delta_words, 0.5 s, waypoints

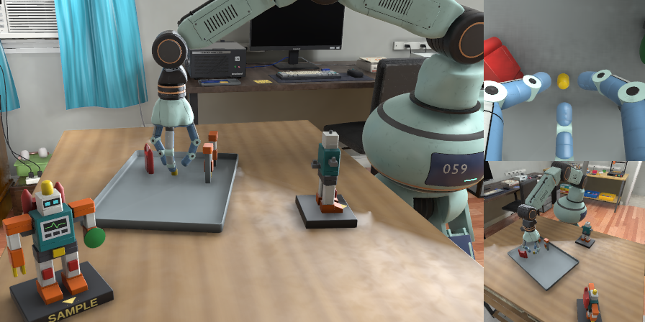R -149 387 1036, 0 100 0, 84 0 -54, 33, tips 0 -24 146, 21 12 147, -22 12 146. Base. Camera 423, 0 35 94, 100 -1 0

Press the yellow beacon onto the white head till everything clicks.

R down 13 away 1 tipaway 0 close 15t500507500i491495499m507496500
